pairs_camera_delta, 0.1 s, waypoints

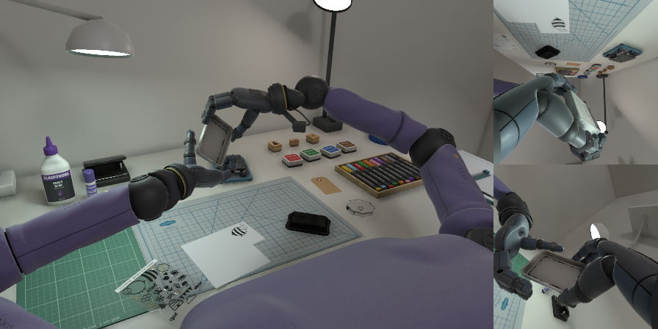R -54 -81 818, -70 61 38, -71 -49 -51, 59, tips 17 2 107, 26 77 107, 7 77 107. L -73 -30 790, 17 -79 59, -73 -50 -47, 83, tips 17 11 104, 26 -92 107, 7 -92 107. Camera 535, 2 -89 -45

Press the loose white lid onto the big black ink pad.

R: position x=-4 y=-3 z=+1 rotation rx=-8.9 ry=-3.6 rz=-5.0 grip=-14 thumb thumb_x=+1 thumb_y=+29 thumb_z=-2 index index_x=+0 index_y=-23 index_z=-4 middle middle_x=+0 middle_y=-12 middle_z=-1 | L: position x=+0 y=-8 z=-2 rotation rx=+11.2 ry=+9.8 rz=+8.9 thumb thumb_x=+0 thumb_y=+1 thumb_z=+0 index index_x=+0 index_y=+0 index_z=+0 middle middle_x=+0 middle_y=+0 middle_z=+0
